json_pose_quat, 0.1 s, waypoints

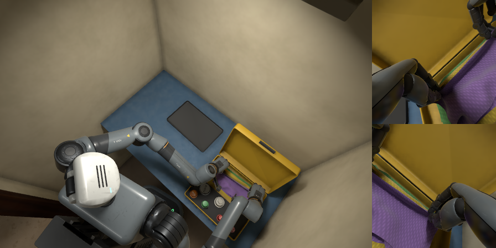R 413 -481 60, 7 -1 -100, 99 -12 7, 0, tips 17 42 122, 24 55 124, 6 56 123, -14 43 57. L 447 -291 60, 8 -3 -100, -93 36 -8, 0, tips 16 -36 124, 24 -49 125, 6 -46 124, -14 -43 57. Camera 102 -263 1261, 37 21 -91, 50 -87 0
{"right": {"position": [0.413, -0.481, 0.060], "rotation": [0.026, 0.747, 0.664, 0.026], "gripper": 0.000, "thumb": [0.017, 0.042, 0.122], "index": [0.024, 0.055, 0.124], "middle": [0.006, 0.056, 0.123], "ring": [-0.014, 0.043, 0.057]}, "left": {"position": [0.447, -0.291, 0.060], "rotation": [0.026, -0.567, 0.823, -0.033], "gripper": 0.000, "thumb": [0.016, -0.036, 0.124], "index": [0.024, -0.049, 0.125], "middle": [0.006, -0.046, 0.124], "ring": [-0.014, -0.043, 0.057]}}

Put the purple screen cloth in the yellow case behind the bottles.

{"right": {"position": [0.421, -0.484, 0.053], "rotation": [0.034, 0.746, 0.664, 0.030], "thumb": [0.021, 0.069, 0.107], "index": [0.023, 0.038, 0.116], "middle": [0.006, 0.045, 0.117], "ring": [-0.013, 0.041, 0.058]}, "left": {"position": [0.453, -0.292, 0.055], "rotation": [0.029, -0.567, 0.823, -0.036], "gripper": 0.001, "thumb": [0.021, -0.072, 0.106], "index": [0.022, -0.029, 0.116], "middle": [0.006, -0.031, 0.114], "ring": [-0.013, -0.043, 0.056]}}
